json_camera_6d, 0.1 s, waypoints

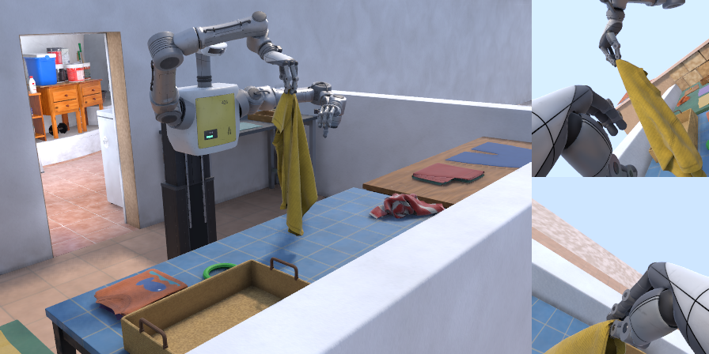R 88 -300 1796, 19 98 8, 61 -5 -79, 0, tips 17 40 135, 26 54 136, 9 55 137, -11 51 132. L 230 -190 2089, -19 88 -45, 22 48 85, 50, tips 13 -18 134, 25 -84 135, 7 -84 135, -11 -84 132. Base. Camera 810, -3 -96 -28
{"right": {"position": [0.088, -0.300, 1.796], "rotation": [0.766, -0.202, 0.611, 0.614, -0.055, -0.788], "gripper": 0.000, "thumb": [0.017, 0.040, 0.135], "index": [0.026, 0.054, 0.136], "middle": [0.009, 0.055, 0.137], "ring": [-0.011, 0.051, 0.132]}, "left": {"position": [0.230, -0.190, 2.089], "rotation": [-0.957, -0.062, 0.283, 0.220, 0.479, 0.850], "gripper": 0.050, "thumb": [0.013, -0.018, 0.134], "index": [0.025, -0.084, 0.135], "middle": [0.007, -0.084, 0.135], "ring": [-0.011, -0.084, 0.132]}, "base": [0.000, 0.000, 0.000]}

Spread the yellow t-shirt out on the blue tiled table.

{"right": {"position": [0.088, -0.300, 1.796], "rotation": [0.766, -0.202, 0.611, 0.614, -0.055, -0.788], "gripper": 0.000, "thumb": [0.022, 0.081, 0.114], "index": [0.018, 0.031, 0.124], "middle": [0.005, 0.040, 0.129], "ring": [-0.011, 0.051, 0.132]}, "left": {"position": [0.230, -0.190, 2.089], "rotation": [-0.958, -0.064, 0.280, 0.217, 0.479, 0.851], "gripper": 0.050, "thumb": [0.013, -0.017, 0.134], "index": [0.024, -0.084, 0.135], "middle": [0.007, -0.083, 0.135], "ring": [-0.012, -0.084, 0.132]}, "base": [0.000, 0.001, 0.000]}
